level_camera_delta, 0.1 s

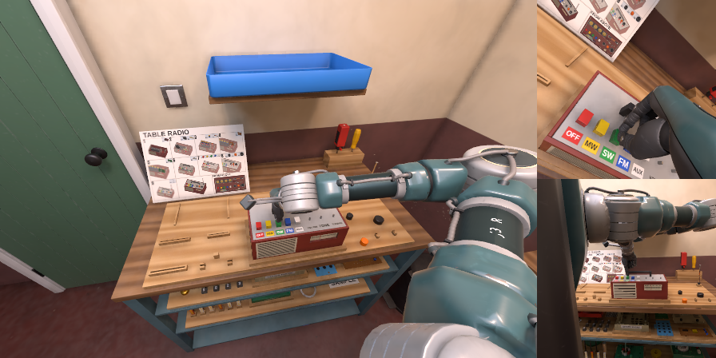R 27 469 380, 0 100 0, -17 0 99, 0, tips 14 43 123, 17 53 124, 6 44 67, -10 40 60, -21 40 54. Base. Head -31 40. Camera 636, 0 64 77, 100 0 0

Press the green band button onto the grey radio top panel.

R502503500500501500500t501495502i500503502m500500504r500500503l500500503 B500500500
